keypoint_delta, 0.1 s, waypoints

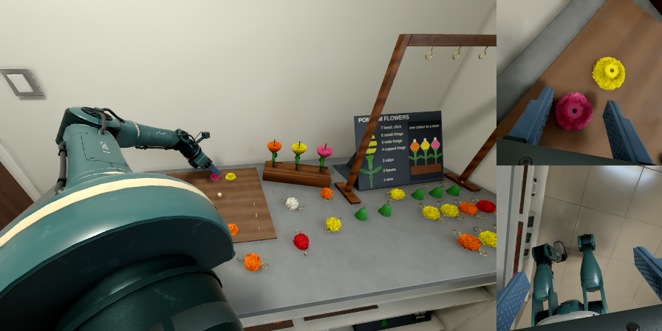R 380 123 -5, 0 100 0, 58 0 -82, 110. L -147 446 674, 49 81 32, 55 -1 -84, 53. Base. Head 55 32. Camera 497, 0 54 84, 100 0 0

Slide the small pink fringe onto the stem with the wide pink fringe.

R500501500 L504515495498500515486500506 B500500500 E496499
